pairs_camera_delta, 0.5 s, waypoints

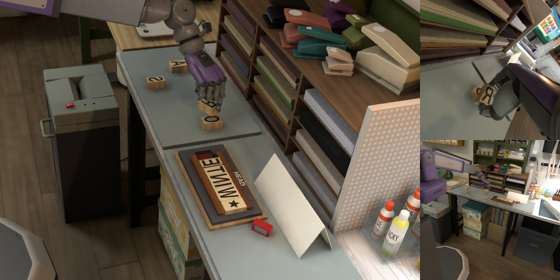R 0 -98 1397, -7 81 58, 71 45 -54, 24, tips 15 16 122, 15 77 123, 6 33 76, -8 29 69, -17 31 61. Base. Camera 1613, 8 -78 -61

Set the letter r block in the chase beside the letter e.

position x=+0 y=+30 z=-40 rotation rx=+0.9 ry=-16.5 rz=-14.4 grip=-15 thumb thumb_x=+1 thumb_y=+6 thumb_z=-1 index index_x=+1 index_y=-6 index_z=+0 middle middle_x=+0 middle_y=+0 middle_z=+0 ring ring_x=+0 ring_y=+0 ring_z=-2 little little_x=+1 little_y=+0 little_z=+1 | base forward=+0 left=+0 turn_left=+0.0
